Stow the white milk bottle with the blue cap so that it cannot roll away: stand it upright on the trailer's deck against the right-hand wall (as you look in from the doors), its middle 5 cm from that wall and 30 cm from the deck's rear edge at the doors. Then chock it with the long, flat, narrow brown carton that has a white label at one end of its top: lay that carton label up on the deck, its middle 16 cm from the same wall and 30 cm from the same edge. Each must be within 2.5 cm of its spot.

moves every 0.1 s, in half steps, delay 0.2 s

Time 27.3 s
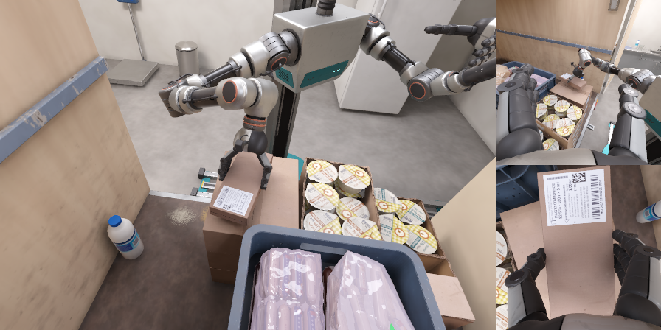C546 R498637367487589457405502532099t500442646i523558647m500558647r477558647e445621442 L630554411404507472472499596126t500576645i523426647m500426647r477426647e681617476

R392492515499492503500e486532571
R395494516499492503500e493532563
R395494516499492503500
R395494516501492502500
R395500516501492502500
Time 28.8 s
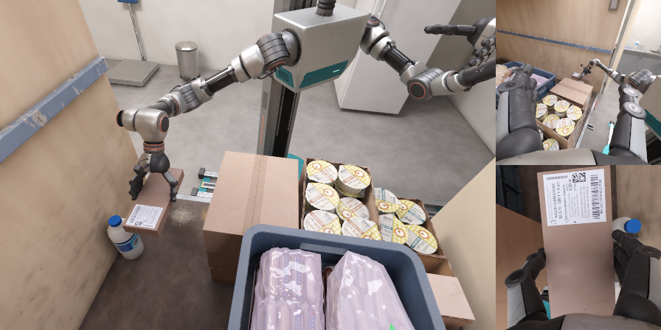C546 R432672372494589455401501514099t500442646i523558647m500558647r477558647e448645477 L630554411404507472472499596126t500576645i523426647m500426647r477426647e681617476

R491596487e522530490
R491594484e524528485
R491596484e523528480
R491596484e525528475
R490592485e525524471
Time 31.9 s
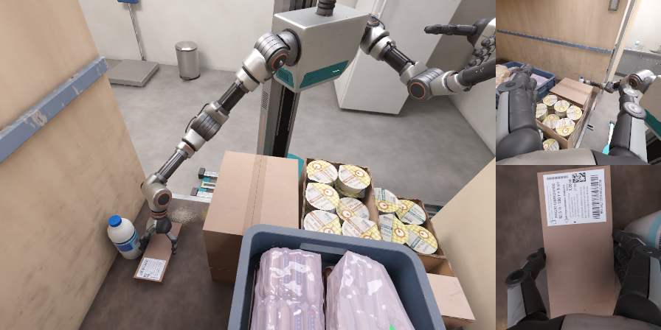C546 R422742364494589455401500514099t500442646i523559647m500558647r477559647e465660458 L630554411404507472472499596126t500576645i523426647m500426647r477426647e681617476

R501502502t500514501i500493501m500492501r500494501
Rt500501500i500500501m500500501r500500501
R503502501t500499500i500501500m500501500r500501500
R504498503t500498500i500501500m500501500r500501500
R504480511t500498500i500501500m500501500r500501500e495506525
R506458519t500499500e488504545
R511442524t500494500i500504500m500505500r500505500e480498556
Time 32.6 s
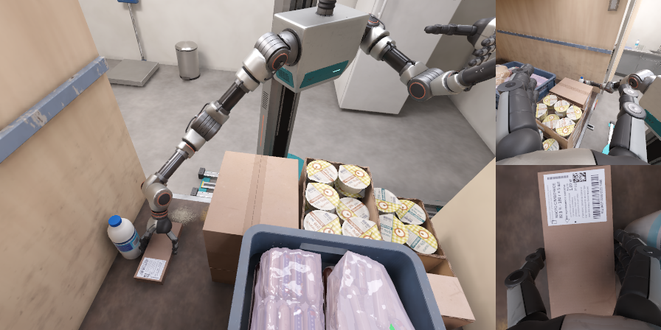C546 R423742364493589455401500514104t500439646i523561647m500561647r477561647e465661460 L630554411404507472472499596126t500576645i523426647m500426647r477426647e681617476

R519436526t500495500i500502500m500503500e479492557
R525424525t500493500i500505500m500505500r500506500e478488560
R532412526t500497500i500502500m500501500r500502500e477484558
R536406528t500494500i500506500m500505500r500504500e477482554
R538406527t500497500i500502500m500502500r500501500e480478547
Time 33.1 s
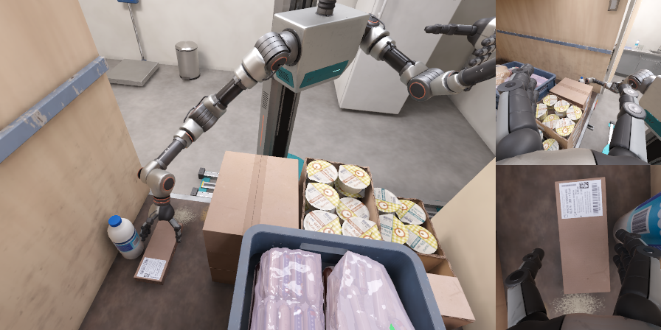C546 R428724371493589455401500515116t500433646i523566647m500567647r477568647e459659477 L630554411404507472472499596126t500576645i523426647m500426647r477426647e681617476

R536410528t500494500i500505500m500505500r500504500e481478540
R534414525t500497500i500502500m500502500r500502500e483478532
R527430520t500496500i500504500m500504500r500503500e486482521
R519450515m500502500e491488512
R510474506
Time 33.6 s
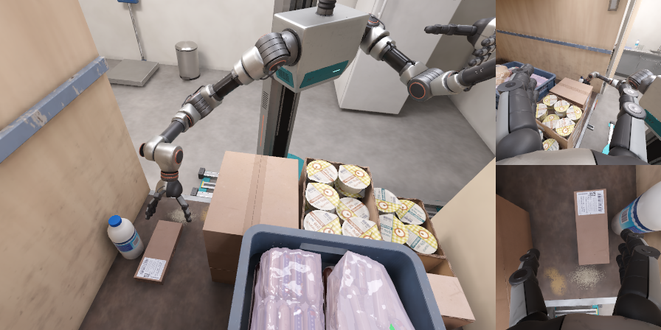C546 R438699378493589455401500514126t500426645i523572647m500572647r477573647e454653487 L630554411404507472472499596126t500576645i523426647m500426647r477426647e681617476

hold
hold
R500500500
hold
hold
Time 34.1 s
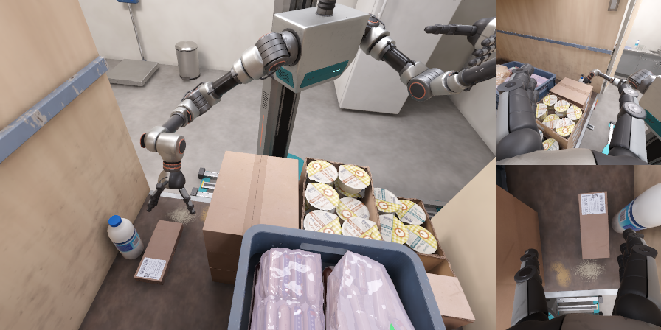C546 R440694380494589455401500514126t500424645i523574647m500574647r477574647e454652488 L630554411404507472472499596126t500576645i523426647m500426647r477426647e681617476

hold
hold
hold
hold
hold
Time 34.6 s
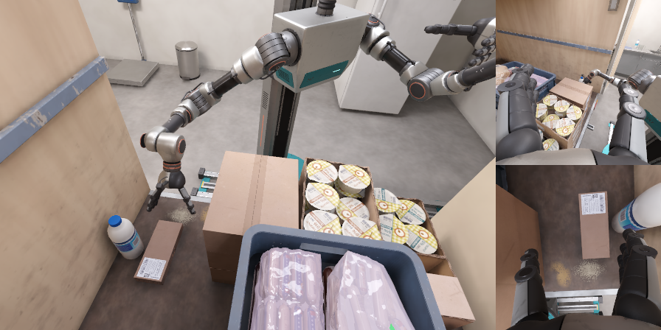C546 R440694380494589455401500514126t500424645i523574647m500574647r477574647e454652488 L630554411404507472472499596126t500576645i523426647m500426647r477426647e681617476

hold
hold
hold
hold
hold
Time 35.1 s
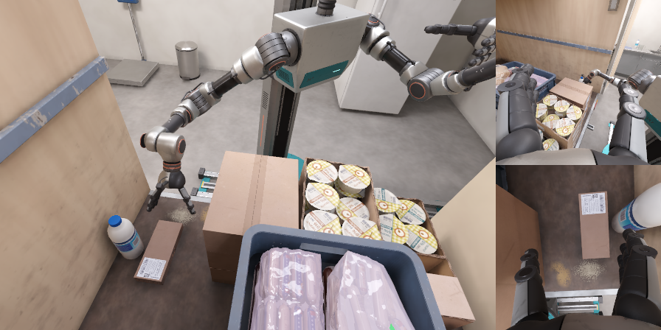C546 R440694380494589455401500514126t500424645i523574647m500574647r477574647e454652488 L630554411404507472472499596126t500576645i523426647m500426647r477426647e681617476

done
